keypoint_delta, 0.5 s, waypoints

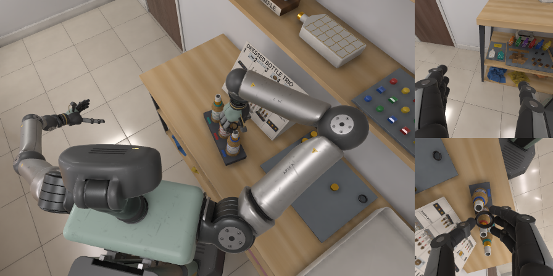R 83 847 463, -2 100 0, -96 -2 -28, 33, tips 0 -24 145, 23 19 145, 0 26 147, -23 18 146. L -653 1137 708, 58 56 59, 68 6 -73, 126, tips 0 76 145, 23 -74 146, 0 -73 147, -23 -74 147. Base. Camera 1155, -2 90 43, 100 3 0

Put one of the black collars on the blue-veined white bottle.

R501506500485500495512501503t500504499i500500500m500492498r500502500 L501499500499502499499501499t500500500i500500500m500500500r500500500 B500500500
